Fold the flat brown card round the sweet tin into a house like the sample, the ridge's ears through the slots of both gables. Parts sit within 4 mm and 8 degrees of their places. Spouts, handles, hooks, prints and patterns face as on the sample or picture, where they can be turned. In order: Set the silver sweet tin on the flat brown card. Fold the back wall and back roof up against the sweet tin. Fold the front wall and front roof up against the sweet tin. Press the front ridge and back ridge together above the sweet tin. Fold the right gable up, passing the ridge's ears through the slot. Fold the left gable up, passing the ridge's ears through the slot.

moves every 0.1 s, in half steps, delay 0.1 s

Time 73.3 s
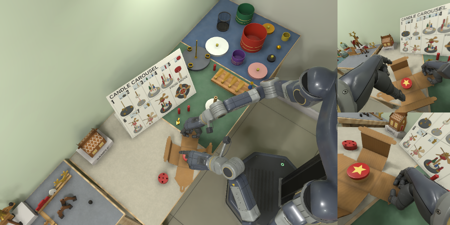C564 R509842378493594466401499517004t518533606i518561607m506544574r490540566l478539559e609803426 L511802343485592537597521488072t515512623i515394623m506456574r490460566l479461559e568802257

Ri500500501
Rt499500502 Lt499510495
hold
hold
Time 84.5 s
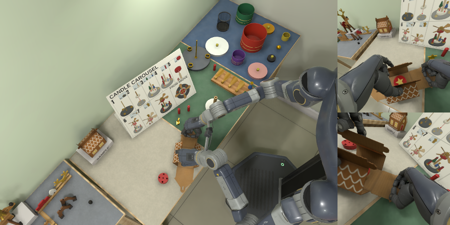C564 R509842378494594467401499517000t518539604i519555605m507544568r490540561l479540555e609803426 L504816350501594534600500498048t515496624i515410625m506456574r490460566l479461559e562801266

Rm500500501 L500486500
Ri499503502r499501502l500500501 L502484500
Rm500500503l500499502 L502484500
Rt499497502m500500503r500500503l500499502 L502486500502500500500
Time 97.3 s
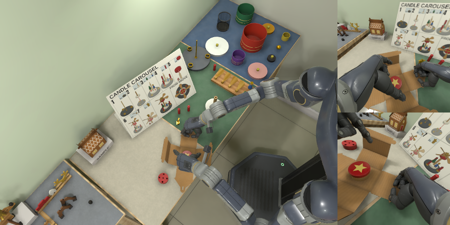C564 R509842378493594467401499517000t518536605i519558606m507543573r490540564l478539559e609803426 L504817350509581558599500485072t516512623i515394624m506456574r490460566l479461559e575807262

L514452487488490510500
L522462484482486513500
L525474482480484516500
L525478480479482518500e499500504
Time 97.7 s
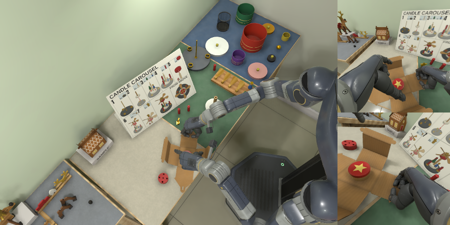C564 R509842378493594467401499517000t518536605i519558606m507543573r490540564l478539559e609803426 L506807347498586551600506493072t516512623i515394624m506456574r490460566l479461559e572806263

L525480478479482518500e493498505
L519484483482486515500
L514488489488490510500
L509494494
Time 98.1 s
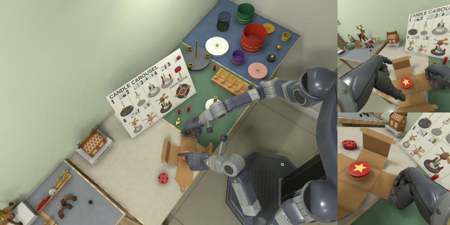C564 R509842378493594467401499517000t518536605i519558606m507543573r490540564l478539559e609803426 L510803342481591536598519504072t516512623i515394624m506456574r490460566l479461559e572806264

L504498497498498500500
hold
hold
hold
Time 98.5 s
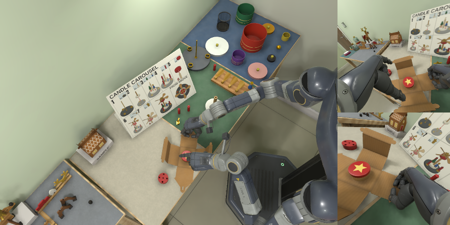C564 R509842378493594467401499517000t518536605i519558606m507543573r490540564l478539559e609803426 L511802341479592533598521506072t516512623i515394624m506456574r490460566l479461559e571806265

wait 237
Lt499508497
Lt498513494
hold
Lt499509495
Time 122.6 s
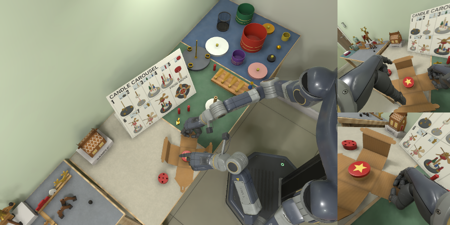C564 R509842378493594467401499517000t518536605i519558606m507543573r490540564l478539559e609803426 L511802341479592533598521506081t514521619i515394624m506456574r490460566l479461559e571806265

hold
hold
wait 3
L513504514499500508500
L525510530499500516500
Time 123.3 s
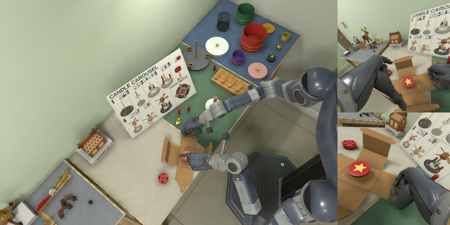C564 R509842378493594467401499517000t518536605i519558606m507543573r490540564l478539559e609803426 L511802341479592533598521506087t514527616i515394624m506456574r490460566l479461559e571806265

L538516546498500525500
L544520555499500531500e536518518
L540524544499500531500
L529528526499500531500
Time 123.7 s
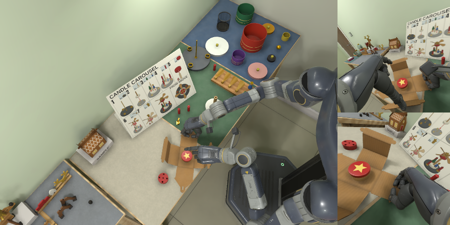C564 R509842378493594467401499517000t518536605i518558607m507543573r490540564l478539559e609803426 L518806351463587532593538505087t514527616i515394624m506456574r490460566l479461559e578810268

L512530512499500531500
L497528505498500527500
L474516502499500508500
L452504504500500488500
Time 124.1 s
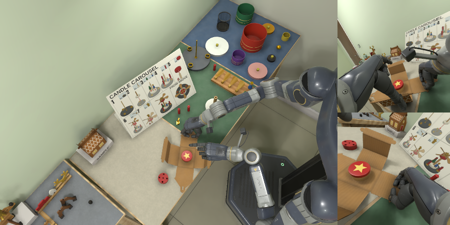C564 R509842378493594467401499517000t518536605i518558607m507544573r490540564l478539559e608803426 L520812354444577531582557505087t514527616i515394624m506456574r490460566l479461559e587812266

L442500508502500473500
L441500508503500469500
L441498508501502471500e415466510
L440500506502502475500e422464507
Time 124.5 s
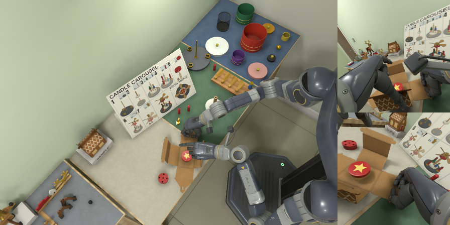C564 R509842378493594467401499517000t518536605i518558607m507544573r490540564l478539559e608803426 L509813356458585532590543505087t514527616i515394624m506456574r490460566l479461559e577810271

L442504506503500479500e439466508
L444506507501500484500
L444508507500500490500
L448514507501500492500
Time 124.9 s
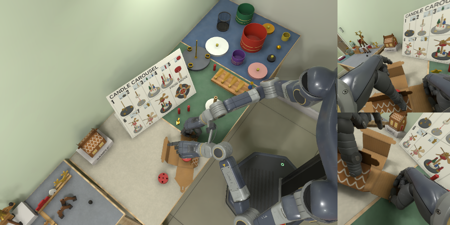C564 R509842378493594467401499517000t518536605i518558607m507544573r490540564l478539559e609803426 L496814358473590533596527505087t514528616i515394624m506456574r490460566l479461559e563803273

L458516503502500488500t500499501
L472516501501500482500t500497502
L486518500502500475500t500496502
L496516501502500475500t501495503
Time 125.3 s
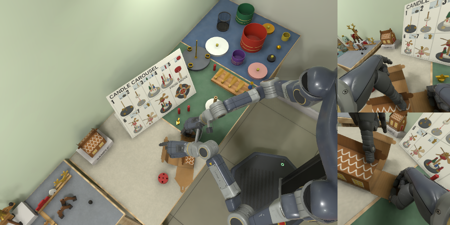C564 R509842378493594467401499517000t518536605i518558607m507544573r490540564l478539559e609803426 L487818359482593533598517505087t514527616i515394624m506456574r490460566l479461559e556798275

L500508500501500484500
hold
Lt500501500
Lt499504498
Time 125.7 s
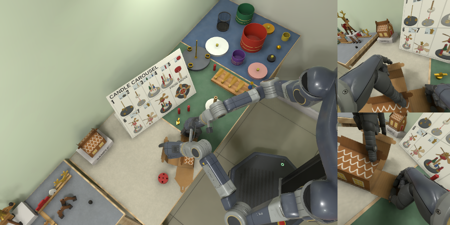C564 R509842378493594467401499517000t518536605i518558607m507544573r490540564l478539559e609803426 L486820359495594535600504505082t514523619i515394624m506456574r490460566l479461559e554796277

L504500497t501490504
L513496496t501490504
L523490494t501487505e503502491
L527488493t500493502
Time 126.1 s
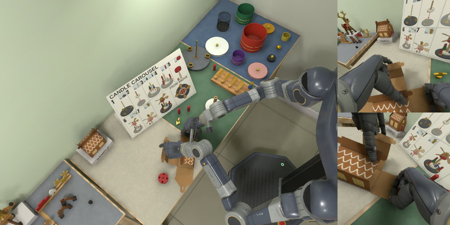C564 R509842378493594466401499517000t518536605i518558607m507544573r490540564l478539559e609803426 L488820359494594535600504505076t515516622i515394624m506456574r490460566l479461559e554797277

L528488495t500499500
L528490495
L528492495t500502499
L528490495
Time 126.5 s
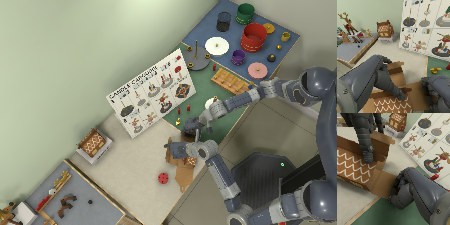C564 R509842378493594466401499517000t518536605i518558607m507544573r490540564l478539559e609803426 L494817358494594535600504505071t516511623i515394623m506456574r490460566l479461559e556798275

L527490493
L528492495
L530492495
L527492493
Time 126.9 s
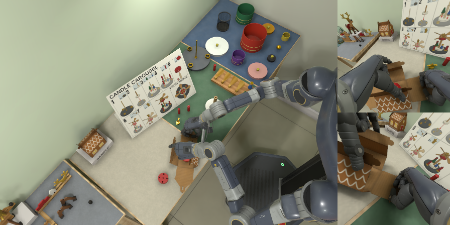C564 R509842378493594467401499517000t518536605i518558607m507544573r490540564l478539559e609803426 L500815357494594535600504505072t516512622i515394623m506456574r490460566l479461559e559800274

L523494494
L514496498
L506498499
hold
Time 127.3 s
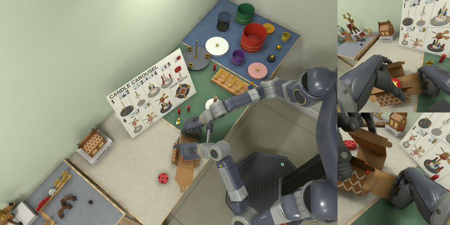C564 R509842378493594467401499517000t518536605i518558607m507544573r490540564l478539559e609803426 L504814356494594535600504505072t516513622i515394623m506456574r490460566l479461559e561802273

hold
hold
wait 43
Lt499505499i504501501
Lt499502500i504508503
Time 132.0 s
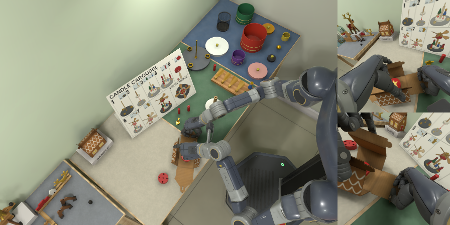C564 R509842378493594467401499517000t518536605i518558607m507544573r490540564l478539559e609803426 L504814356494594534600504505072t515513622i515394623m506456574r490460566l479461559e561801273

Lt500502500i504508503
Lt502493502i504508502
Lt502481505i503508502
Li503508502
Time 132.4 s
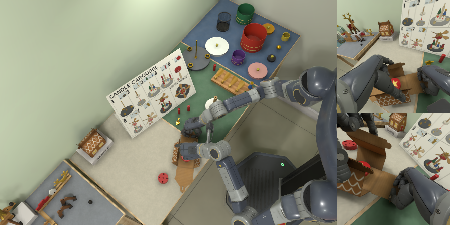C564 R509842378493594467401499517000t518536605i518558607m507544573r490540564l478539559e609803426 L504814356494594534600504505068t516512623i521403627m506456574r490460566l479461559e561801273

Lt502481504i503508501
Lt502484502i502508501
Lt501487501i500508501
Lt501491500i499508500
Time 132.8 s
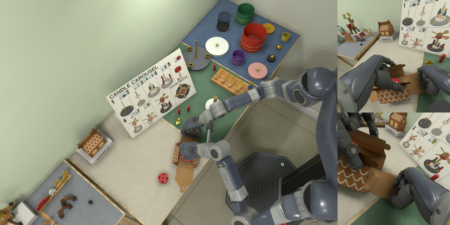C564 R509842378493594467401499517000t518536605i518558607m507544573r490540564l478539559e609803426 L504814356494594534600504505040t518489628i524413628m506456574r490460566l479461559e561801273

Lt501494500i499508501
Lt501494499i499508500
Lt501494500i499508500
Li500508500
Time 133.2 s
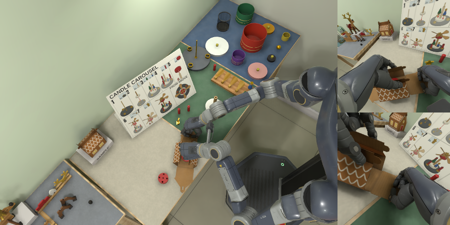C564 R509842378493594467401499517000t518536605i518558607m507544573r490540564l478539559e609803426 L504814356494594534600504505026t519481628i523422629m506456574r490460566l479461559e561802273

Lt500500499i499504500
Lt501502499i499499500
Lt500503499i499508499
Lt501485498i500508499
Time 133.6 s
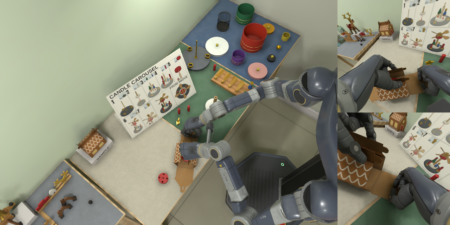C564 R509842378493594467401499517000t518536605i518558607m507544573r490540564l478539559e609803426 L504814356494594534600504505024t520480627i522426629m506456574r490460566l479461559e561802273

Lt501485498
Lt501485498i500508498
Lt502487497i500508498
Lt501491498i499508498
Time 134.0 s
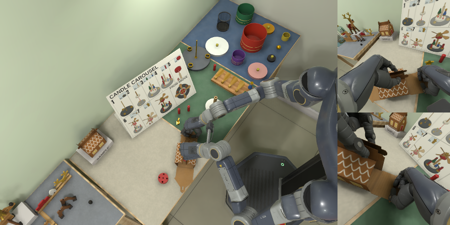C564 R509842378493594467401499517000t518536605i518558607m507544573r490540564l478539559e609803426 L504814356494594534600504505004t521466625i522437628m506456574r490460566l479461559e561801273

Li499508498
Li499508498
Lt499497499i500508497
Lt498494499
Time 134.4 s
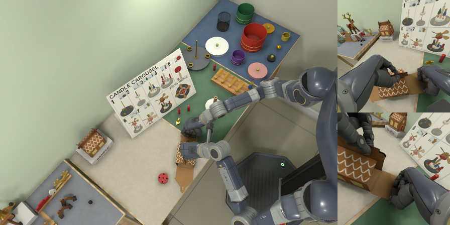C564 R509842378493594467401499517000t518536605i518558607m507544573r490540564l478539559e609803426 L504814356494594534600504505000t521460624i521443626m506456574r490460566l479461559e561801273

Lt497491498
Lt498489497
Lt499488496
Lt499491496
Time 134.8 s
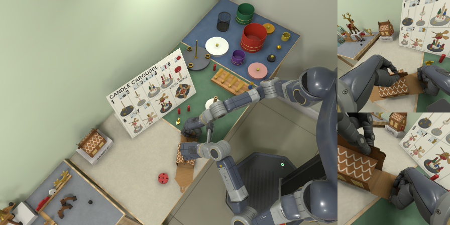C564 R509842378493594466401499517000t518536605i518558607m507544573r490540564l478539559e609803426 L504814356494594535600504505000t520458624i522444626m506456574r490460566l479461559e561801273

hold
hold
Lt497500500
L499502492t499500500i500503499e497496492
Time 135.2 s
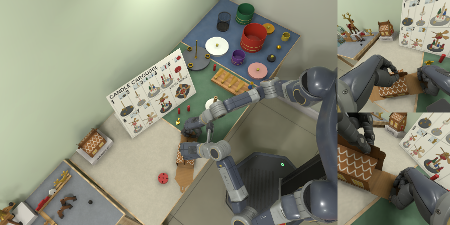C564 R509842378493594466401499517000t518536605i518558607m507544573r490540564l478539559e609803426 L504814356494594534600504505000t520457623i522443626m506456574r490460566l479461559e561801273

L498506486500502498500t500499500i500499500
L497510482499504496500t501500499i500497500
L499510482499504496500t500501499i500496500
L499510484499504496500t500502500
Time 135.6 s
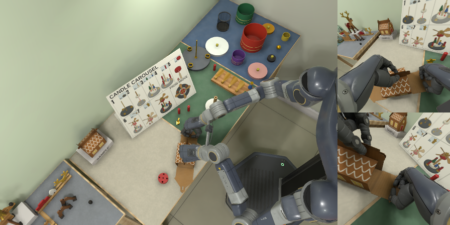C564 R509842378493594466401499517000t518536605i518558607m507544573r490540564l478539559e609803426 L504816353497594534600502503000t520459624i522441626m506456574r490460566l479461559e561801271

L500510486501504496500t499504500i499498500
L498510486t499504500
L498508488t499503500
L501504494
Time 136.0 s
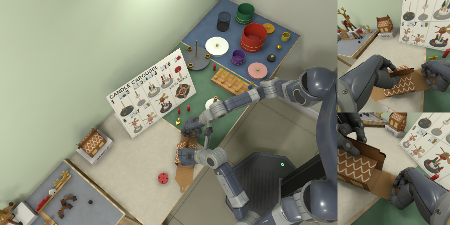C564 R509842378493594467401499517000t518536605i518558607m507544573r490540564l478539559e609803426 L503818350499594535600500501001t520463624i522438626m506456574r490460566l479461559e564803269

hold
Lt496499500i494503499
Lt496495499i495507498m500500497r500500497l500499498
Lt497496499i496506498
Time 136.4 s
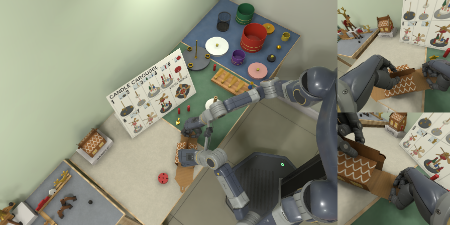C564 R509842378493594467401499517000t518536605i518558607m507544573r490540564l478539559e609803426 L503818350499594535600500501001t518464624i518439625m506456574r490460566l479461559e564803269

Lm500500497r500500497l501500497
Lt499499500i500501500m500500497r500500497l500500498
Lm500500497l500500498
Rr500500501 Lt499497499i500502499r500499498
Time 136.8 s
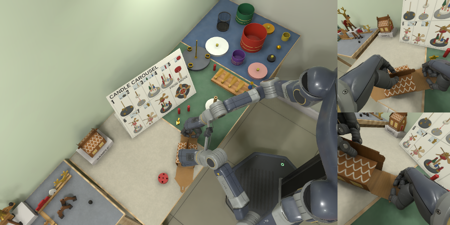C564 R509842378493594467401499517000t518536605i518558607m507544573r490540564l478539559e609803426 L503818350499594535600500501000t516462624i516443624m507456570r490460562l479461556e564803269

Rt499497501i499503501 Lt500492497i501507497m500500498l500499498
Rt499496501m499500501 Lt500490496i501509496m500500498r500499498
Ri499504501r500500501l500500501 Lt501490496i502509497m500500497r500499498l500499498
Rt499496502m500500501 Lt501489496i502509497r500499497l500499498
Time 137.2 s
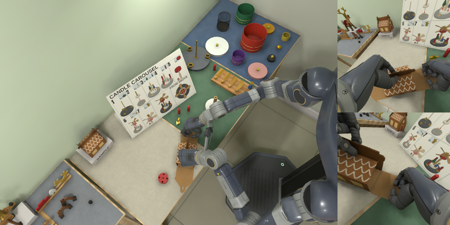C564 R509842378493594467401499517001t518535605i518559606m506543573r490540565l478539559e609803426 L503818350499594535600500501000t516460623i516445623m507456567r490459560l479460554e564803269

Ri499504502m500500501 Lt501489496i502510496m500500497
R502504500t499496503i499504502 Lt501490497i501508497m500499498r499499498l500499498
R498496500500498498500t499495503i499504502 Lt500490497m500499498r499499498
R496488501500496498500i499504502 Li501509497
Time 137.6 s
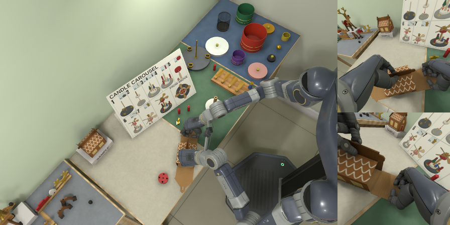C564 R509842378494594466401499517004t518533605i518561607m506543574r490540566l478539560e608803426 L503818350499594535600500501000t516459623i517445624m507455564r490458557l478458552e564803269

R497480505i500501501 Lr500499499
R499474506500498500500t500501500i500499500 L502500498
R502472510t500502499i500498499 Lt501489496i501511496
R504470511
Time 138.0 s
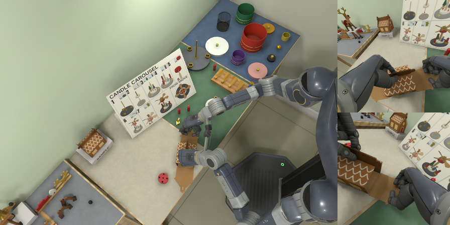C564 R508837379495594466401500515009t517530608i518564609m506543574r490540566l478539560e606801428 L503818350499594535600500501000t516459623i517445624m507455563r490457556l478458551e564803269

R504470513
R504470513502500500500 L502498500
R505476519506500501500 L502494500
R506484525508500499500e499484518 L502486500
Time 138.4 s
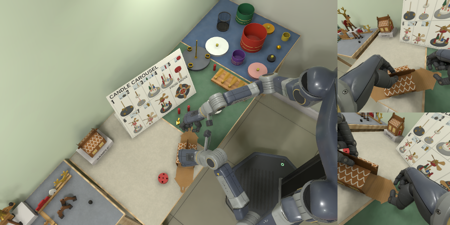C564 R509831383495594467401500515007t517531607i518563608m506543574r490540566l478539560e606799431 L503818350499594535600500501000t515459623i516446624m507455563r490457556l478458551e564803269

R509490527512500498500 L502478500
R509496527516500497500 L502474498
R508504525516500497500 L501472494
R508510523512500498500 L500472490
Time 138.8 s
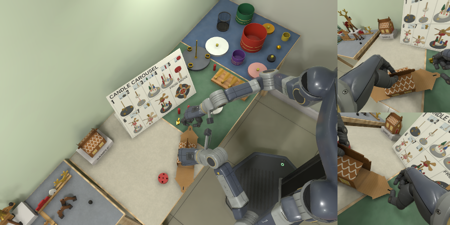C564 R510830389496597477401500515007t517531607i518563608m506543574r490540566l478539560e606796434 L503814350499594535600500501000t516459623i516446624m507455563r490457556l478458551e563802269

R505516517510500498500 L503478483
R504520511 L502486477
R503522506 L502492477
R503522504 L501496484
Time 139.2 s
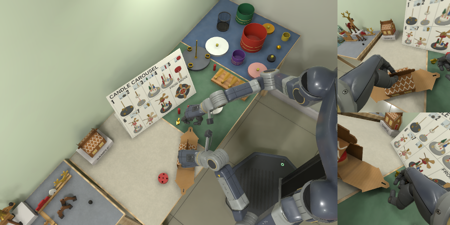C564 R511834393498598482401500515007t517531607i518563608m506543574r490540566l478539560e607796434 L503810346499594535600500501000t516459623i516446624m507455563r490457556l478458551e562801268

R502520502 L503498491
R502516502 L501498496
R502508500
hold
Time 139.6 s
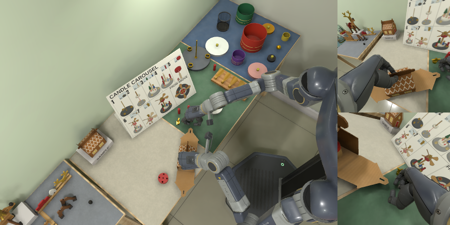C564 R511838394498598482401500515007t517531607i518563608m506543574r490540566l478539560e609798433 L503809344499594535600500501000t516459623i516446624m507455563r490457556l478458551e563802267

hold
hold
hold
hold
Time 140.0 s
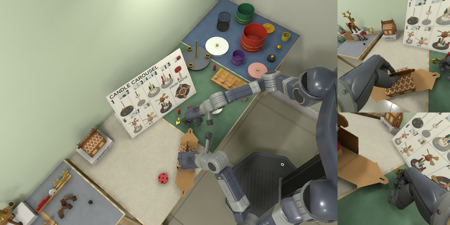C564 R511838394498598482401500515007t517531607i518563608m506543574r490540566l478539560e609798433 L503809344499594535600500501000t516459623i516446624m507455563r490457556l478458551e563801267

hold
hold
R496504489502498500500e488496502
R492510477e482498499
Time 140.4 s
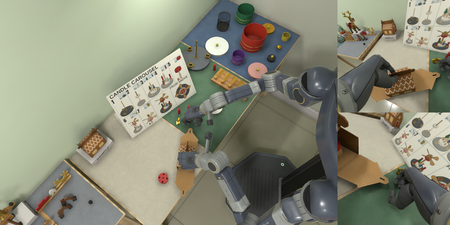C564 R511838393498598482401500515007t517531607i518563608m506543574r490540566l478539560e609798433 L503809344499594535600500501000t516459623i516446624m507455563r490457556l478458551e563801267

R494508475500498502500
R498502474
R498500474
R498498478 L502500500
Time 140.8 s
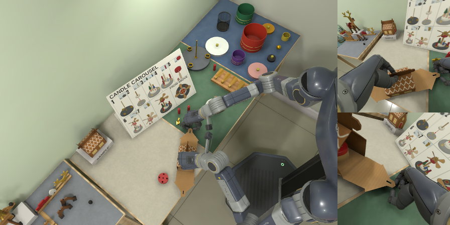C564 R509840388497598483401500513007t517531607i518563608m506543574r490540566l478539560e606798432 L503809344499594535600500501000t516459623i516446624m507455563r490457556l478458551e563802267

R500498488 L502506500
L502514500
L502516500e505502495
R502496500 L502516500
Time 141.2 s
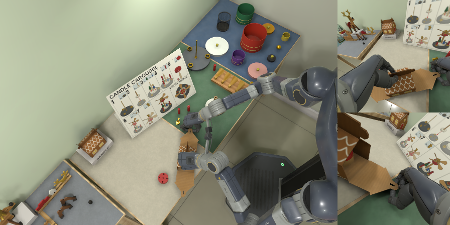C564 R509840386497598483401499513007t517531607i518563608m506543574r490540566l478539560e605799430 L503812344499594535600500501000t516459623i516446624m507455563r490457556l478458551e564802267

R501486496495496497500 L502516498
R499474494493494495500 L502516498
R498464490491492493500 L502514500
R499460482489488494500 L502510500
